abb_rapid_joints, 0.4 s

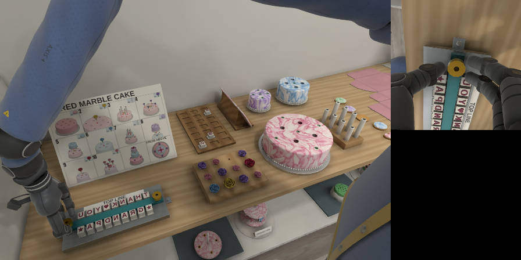R joints 106 -15 -147 77 -31 26 -140, 796 188 908, 0 0 -100, 86 -51 0, 33, tips 0 -28 176, 15 27 178, -15 27 178. Torso joints 850. Camera 244 271 1563, 46 -62 -64, -82 -57 -3
MoveAbsJ [105.7,-15.3,-146.9,77.5,-31.3,25.9,-140.1], vmax, fine, tool0;
g_MoveTo 32.6;
Set_thumb [0.0,-28.3,176.4];
Set_index [15.2,27.1,177.9];
Set_middle [-15.2,26.6,178.2];
Set_torso [850.3];

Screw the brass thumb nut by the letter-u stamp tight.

MoveAbsJ [105.1,-14.8,-145.5,77.0,-33.4,25.6,-141.2], vmax, fine, tool0;
g_MoveTo 24.3;
Set_thumb [0.0,-24.3,176.4];
Set_index [15.2,22.1,177.9];
Set_middle [-15.2,21.6,178.2];
